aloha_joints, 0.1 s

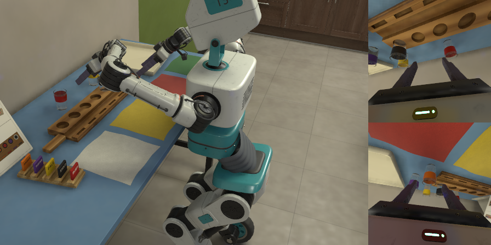R joints 135 62 -121 137 -110 62 -110, 478 -199 114, 69 15 -71, -21 98 0, 84. L joints 118 19 -109 91 75 -59 69, 637 24 136, 69 -15 -70, 20 98 -1, 84. Torso joints 214. Base. Camera -295 1360 961, 28 -79 -55, -93 -36 4
[2.057, 0.340, -1.894, 1.588, 1.301, -1.024, 1.200, 0.66, 2.361, 1.083, -2.104, 2.387, -1.928, 1.073, -1.928, 0.65, 0.214, 0.000, 0.000, 0.000]

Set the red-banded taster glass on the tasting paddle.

[2.046, 0.393, -1.917, 1.568, 1.294, -1.015, 1.177, 0.66, 2.361, 1.082, -2.104, 2.387, -1.929, 1.074, -1.926, 0.65, 0.214, 0.000, 0.000, 0.000]
